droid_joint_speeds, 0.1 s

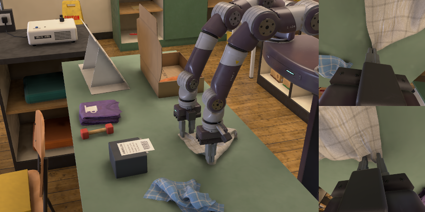R joints -20 64 25 59 0 31 -75, 504 -27 13, 0 0 -100, 100 9 0, 28. L joints -1 56 24 79 -1 21 -89, 488 184 34, 1 0 -100, -100 1 -1, 1. Torso joints 812. Base. Camera 917 1208 815, -21 -86 -47, -97 24 -1

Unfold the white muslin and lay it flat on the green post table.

[0.01, 0.04, -0.04, -0.05, 0.00, 0.05, -0.01, 0.75, 0.00, 0.00, 0.00, 0.00, 0.00, 0.00, 0.00, 1.00, 0.000, 0.000, 0.000, 0.00]
